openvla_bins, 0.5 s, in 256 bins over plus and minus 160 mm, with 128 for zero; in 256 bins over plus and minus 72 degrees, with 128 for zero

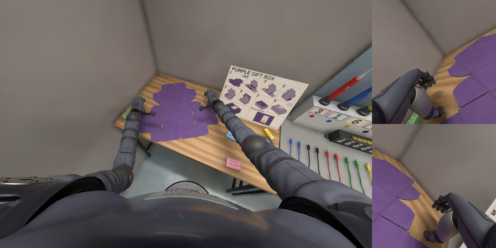R 153 -176 903, -7 6 100, -13 -99 5, 60, tips 15 9 124, 21 84 125, 4 85 125, -12 85 122, -27 83 111. L -294 -123 870, -7 6 100, 12 99 -5, 60, tips 15 -10 124, 21 -84 125, 4 -84 125, -12 -85 122, -27 -84 111. Base. Head 5 59. Camera 722, 0 -52 -86

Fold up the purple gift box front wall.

130 161 115 128 133 136 160 128 128 128 128 128 128 128 128 128 128 128 128 128 128 128 137 129 132 128 142 150 159 128 128 128 128 128 128 128 128 128 128 128 128 128 128 128 128 128 128 128 128
